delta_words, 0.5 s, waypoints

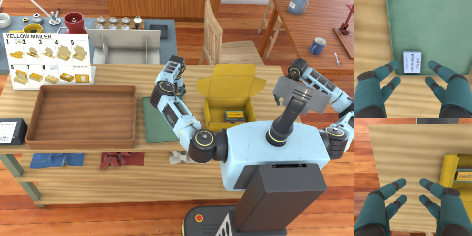R 598 1107 981, 3 100 1, -100 3 -7, 24, tips 19 -20 131, 19 20 131, -19 20 131, -19 -20 131. L 63 1208 1081, 0 100 0, -99 0 -13, 53, tips 19 35 131, 19 -34 131, -19 -33 131, -19 33 131. Base. Camera 1275, 5 79 61, 100 -7 0

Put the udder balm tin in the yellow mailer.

R right 0 open 1t500500500i500501500m500500500r500500500 L right 1 down 49 tipaway 0 close 15t500490500i500509500m500509500r500491500 B500500500
